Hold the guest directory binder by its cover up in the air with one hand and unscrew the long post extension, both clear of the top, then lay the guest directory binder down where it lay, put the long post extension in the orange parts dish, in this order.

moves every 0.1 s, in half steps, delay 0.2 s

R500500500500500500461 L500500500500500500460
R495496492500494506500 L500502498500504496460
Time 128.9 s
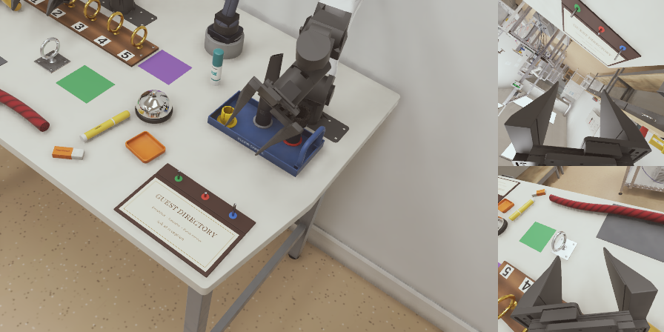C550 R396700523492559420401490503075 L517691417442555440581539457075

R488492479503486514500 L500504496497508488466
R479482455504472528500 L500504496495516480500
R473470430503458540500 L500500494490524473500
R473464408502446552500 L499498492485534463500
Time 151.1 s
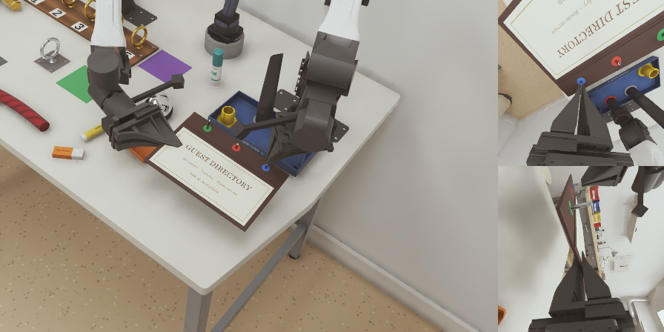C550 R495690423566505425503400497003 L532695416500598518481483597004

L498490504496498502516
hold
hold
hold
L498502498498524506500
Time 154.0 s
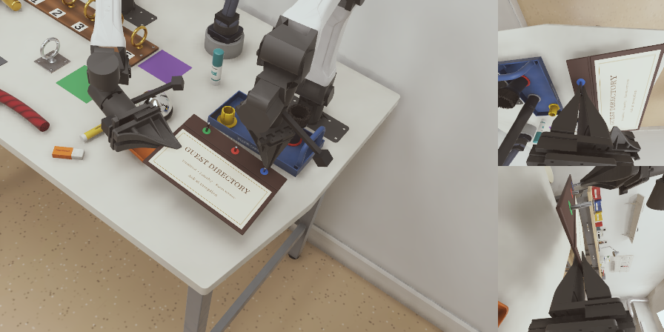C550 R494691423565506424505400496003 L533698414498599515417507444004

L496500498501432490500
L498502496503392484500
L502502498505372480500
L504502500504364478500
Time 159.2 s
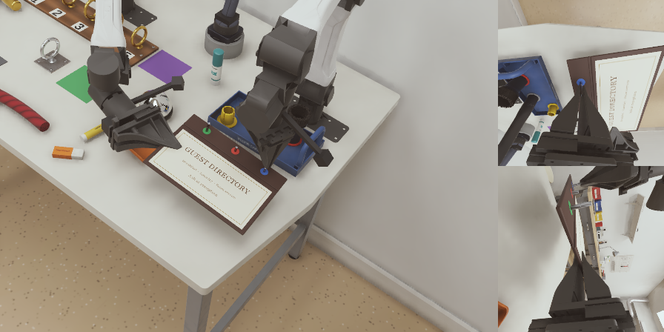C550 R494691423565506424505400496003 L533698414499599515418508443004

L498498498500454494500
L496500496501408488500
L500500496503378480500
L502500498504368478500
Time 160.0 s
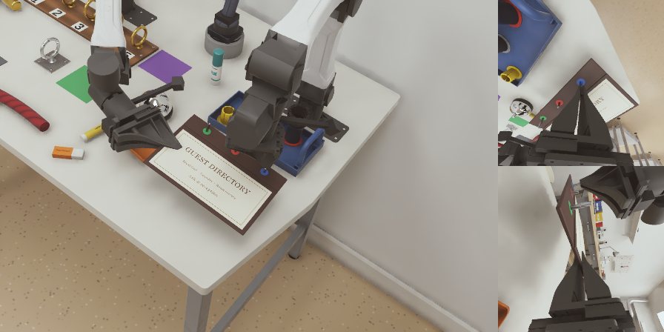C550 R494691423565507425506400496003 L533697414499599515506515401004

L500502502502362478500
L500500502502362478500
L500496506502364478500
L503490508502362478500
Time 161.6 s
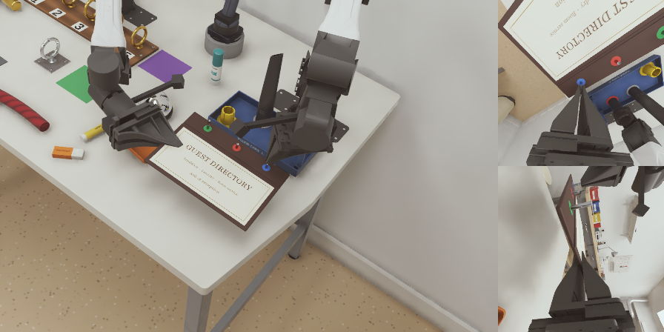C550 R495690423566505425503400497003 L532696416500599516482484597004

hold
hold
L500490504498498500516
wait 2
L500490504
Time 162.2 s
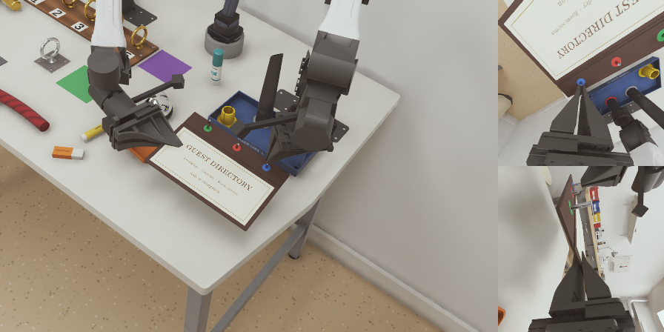C550 R495690423566505425504400497003 L532696416500599517481483597015

L500496500496524504500
L499510492495568512500
L497516490495610518500
L497514490497628520500
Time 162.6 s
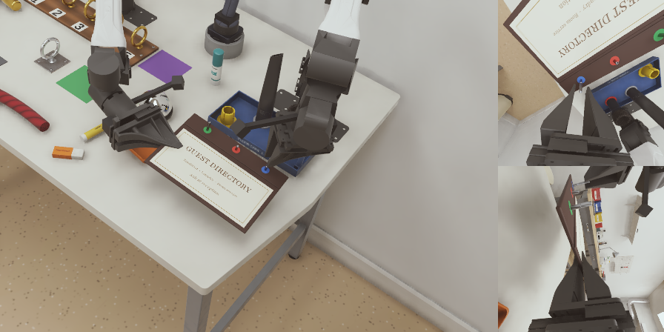C550 R495691424566506425505400496003 L532695416499599516484484597020

L498506496499634520500
L500502498500636522500
L498502498500636522500
L498500498500636524500
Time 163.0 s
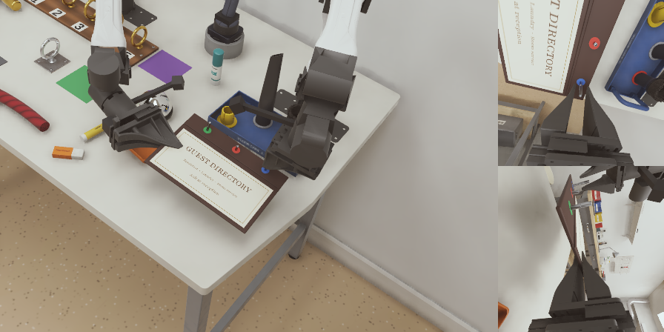C550 R495691424566506425505400496003 L532697416499599516567488573020

L498500498500636524500
L500502498500638524500
L500502498498638524500
L502498502498636524500
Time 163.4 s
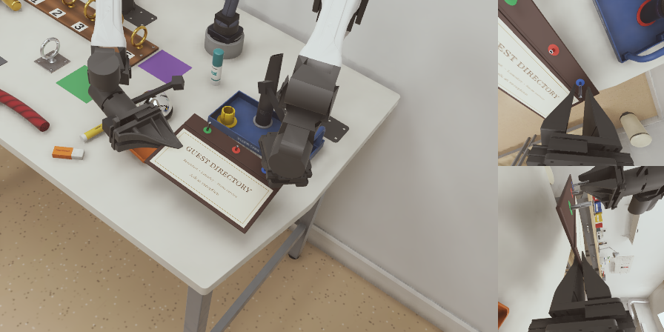C550 R495691424566506425505400496003 L533697416499599516600500506020

L500496500498636522500
L498498498496636522500
L496498498494638525500
L496498498496636524500
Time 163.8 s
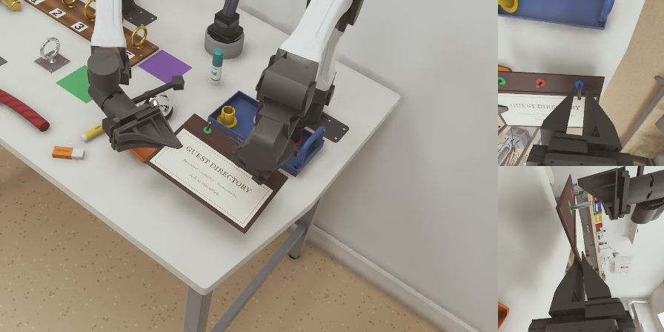C550 R495691424566506425505400496003 L534698415499599516567512427020

L494496498496636522500
L494498498498636522500
L496498498497628520500
L498498498497614518500
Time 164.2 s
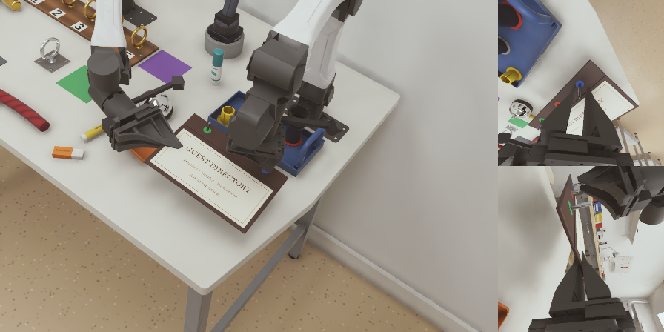C550 R495691424566506425505400496003 L534698414499599515483514402020

L498498502499584514480
L500498504499544508500
L502498502
hold
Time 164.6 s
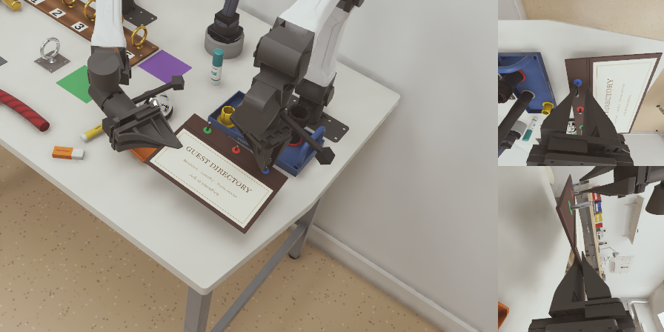C550 R495691423566506425505400496003 L533698414499599515421508439011

L500498500500476498500
L496498498501432490500
L496500496503390484500
L500502498503370480500
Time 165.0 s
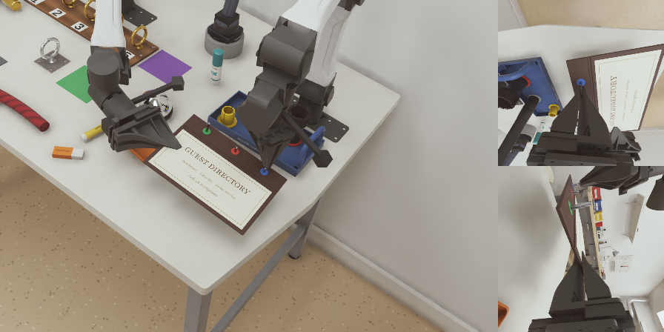C550 R494691423565506425505400496003 L533698414498599515419508441004

L502502502502366478500
L500500504502366478500
L498500502502362478500
L498500502502362478500
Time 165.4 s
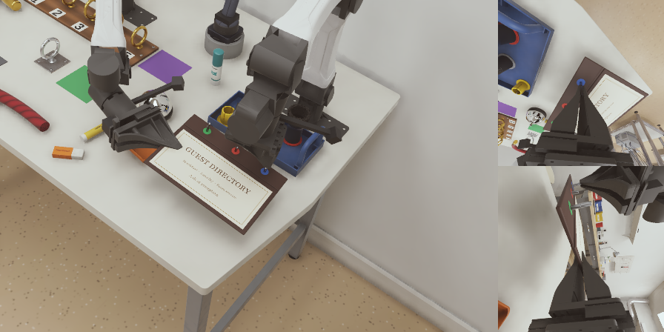C550 R494691423566507425506400496003 L534697415499599515484515402004

L498502502502364478500
L498500502502362478500
L498498504502362478500
L499492510502362478500
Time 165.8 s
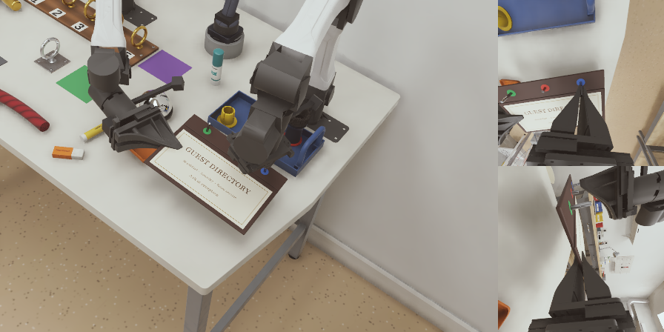C550 R495692424566507425506400496003 L533697415499599515575510434004

L501490510503364480500
L501490510503364480500
L501486508501362480500
L500482504500362478500
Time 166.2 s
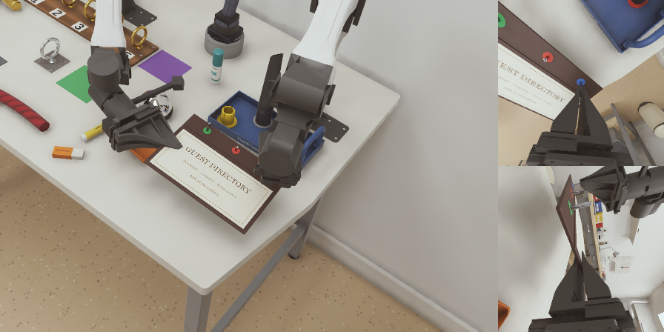C550 R495691424566507425506400496003 L533697416500599515599497516004

L502480504501362480500
L502482504499362480500
L502486504499370480500
L500488506499388484500
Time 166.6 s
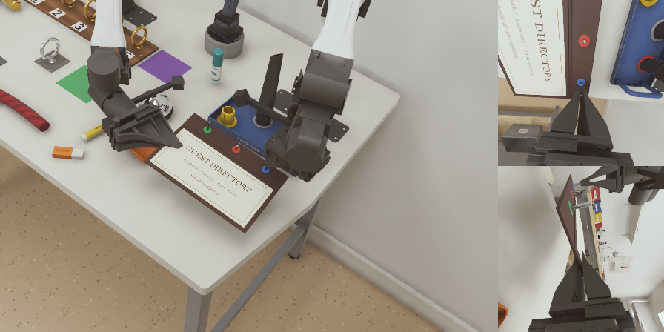C550 R495691423566506425504400496003 L533696416500599516558487580004

L502490506499420488500
L502490506500456494500
hold
hold
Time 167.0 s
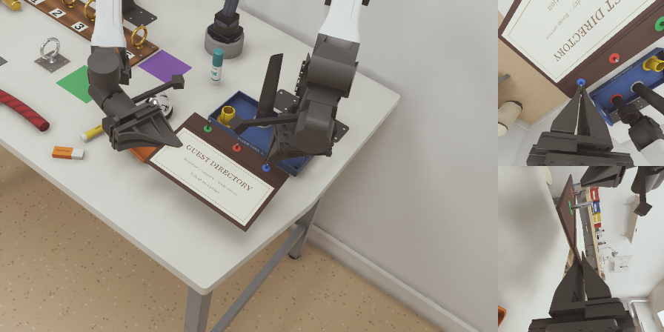C550 R495690423566505425504400497003 L532696416500599516484484597004

L500490506498498500516
hold
hold
hold
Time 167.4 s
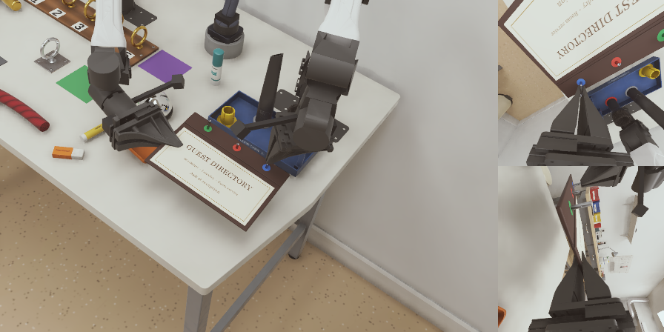C550 R495690424566505425504400497003 L532696416500599517481484597010

L500496504498508500500
L500506496498546506500
L501516490497590514500
L497516490497622520500
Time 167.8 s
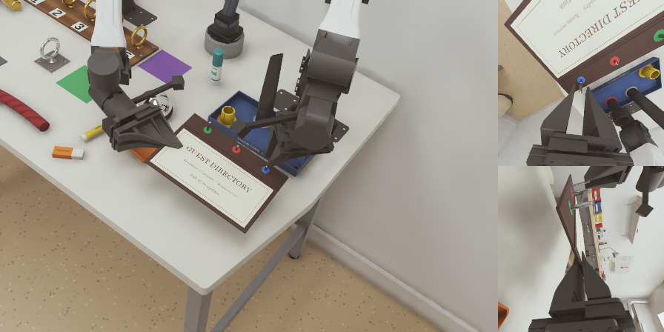C550 R495691424566506425505400496003 L532695416499599516482484597020

L499510492497632520500
L500502496500636522500
L500502498500636524500
L498502498500636524500
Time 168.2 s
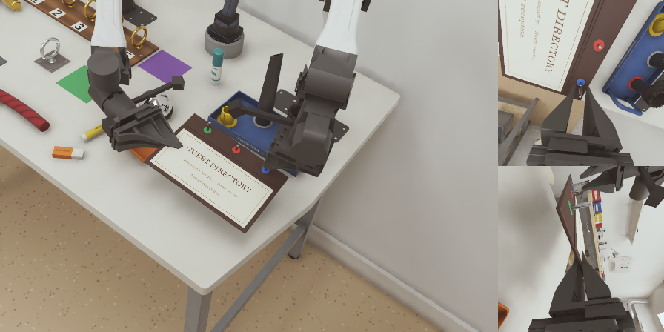C550 R495691424566506425505400496003 L532697416500599516549486586020

L496502498498638524500
L496502496498636524500
L496502496500636524500
L498500498498638524500
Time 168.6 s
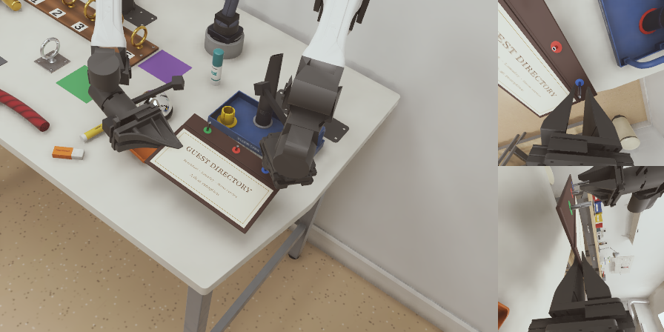C550 R495691424566506425505400496003 L533698416499599516600500505020

L500496502498638522500
L500496498496636522500
L498494498496636524500
L496494498496634524500
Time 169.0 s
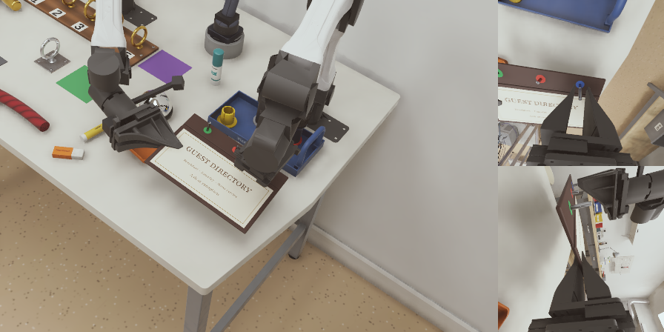C550 R495691424566506425505400496003 L533698416499599516574511434020

L496496498496636524500
L494498498496638522500
L494498496497634520500
L496498496497622520500
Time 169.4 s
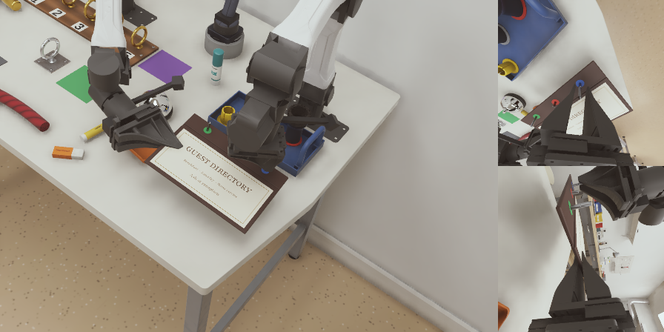C550 R495691424566506425505400496003 L533698415499599515494515401020

L500498498497602516480
L502498502499564510500
hold
hold
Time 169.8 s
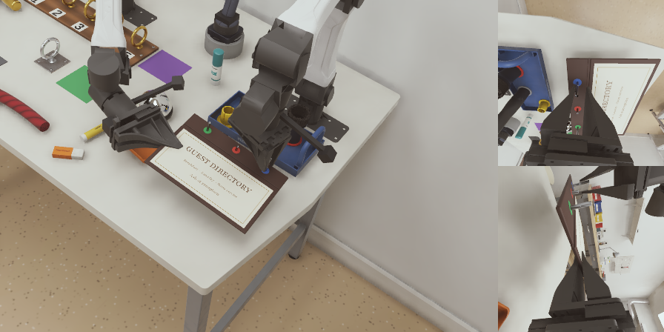C550 R495691424566506425505400496003 L533698413498599515425508435020

L500498500498494502500
L498498496500454494500
L496498496501408488500
L498500496503376480500
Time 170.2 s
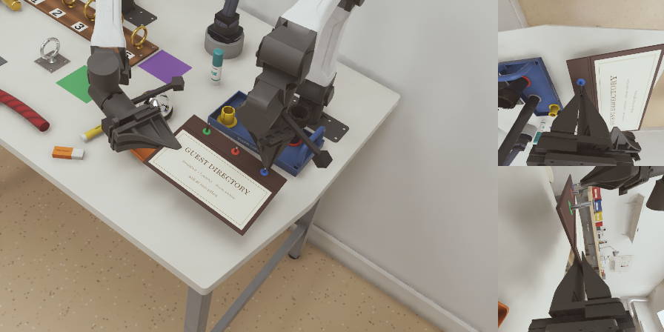C550 R494691423565506424505400496003 L533698414499599515418508443004

L502502498502368478500
L504502500502364476500
L502502502502364476500
L502502502502364478500
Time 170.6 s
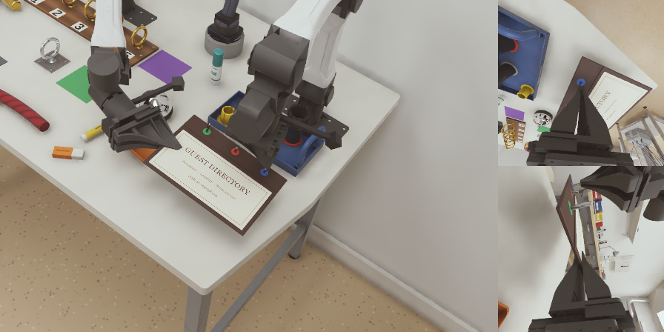C550 R494691423565507424506400496003 L533697414499599516473515405004

L502502502502362476500
L502502502502360476500
L500500504502360476500
L503496508502362478500
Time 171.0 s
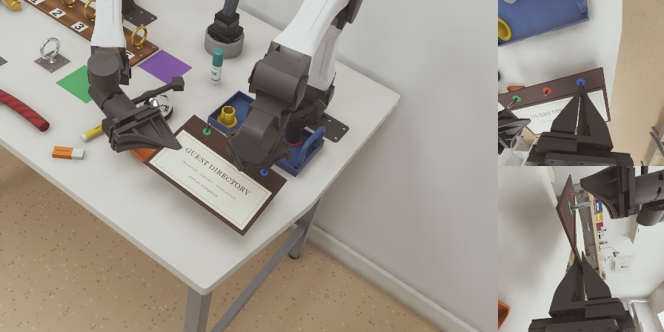C550 R495692423565507425506400496003 L533697415499599515558513419004

L505492510502364478500
L505490510502364478500
L505486508500364476500
L504484506500362476500
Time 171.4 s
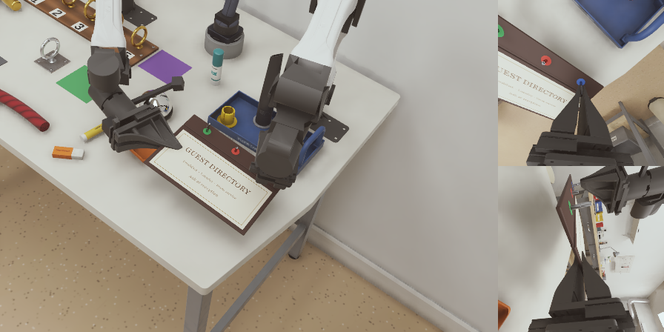C550 R495692423566507425506400496003 L533697415499599516600502495004

L506482506500364478500
L506482506498364478500
L506484506500368478500
L505492508503380480500
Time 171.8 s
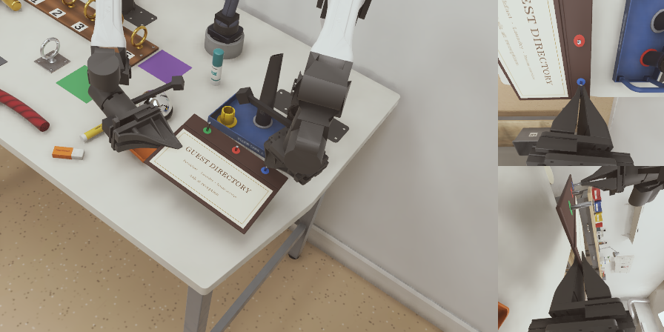C550 R495691423566506425505400496003 L533696416499599516557488581004

L505498508505400484500
L505500508503436488500
hold
L501498510
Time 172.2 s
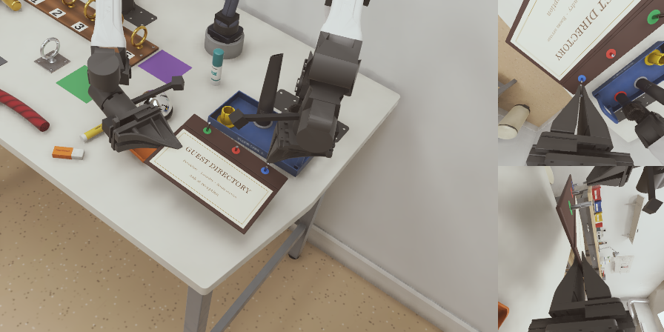C550 R495691423566506425505400496003 L533695415499599515494485599004

hold
hold
hold
R489508487498502504500 L500498506498502502500
R478514475499504510500 L498496502492506505500
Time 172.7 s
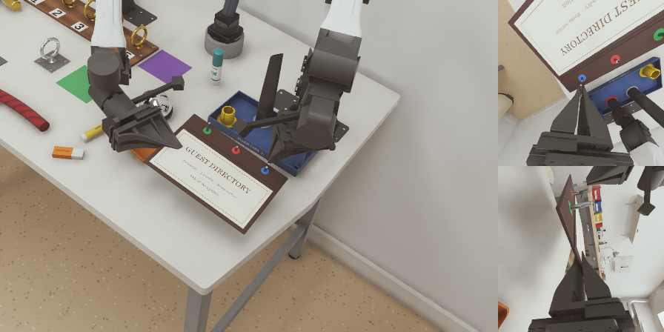C550 R495691423566506425505400496003 L533695415499599515481485597004

R469518460503506514500 L498496500488514507500
R462514445503506518500 L498494498485518511500
R455512437503508520500 L498496498483522513500
R457510435501508518500 L500494498483522513500
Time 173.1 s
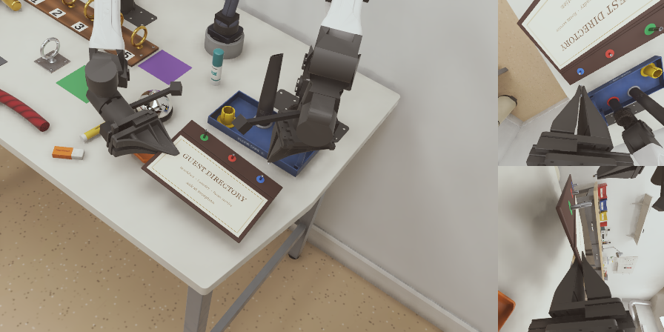C550 R492696421564513424511401492003 L533694415498599512485488598004

R464510444501506514500 L500494498483522511500
R477512456499504510500 L500494500483522511500
R484520473 L498496500487518509500
R489526485500504504512 L498496500490512507500
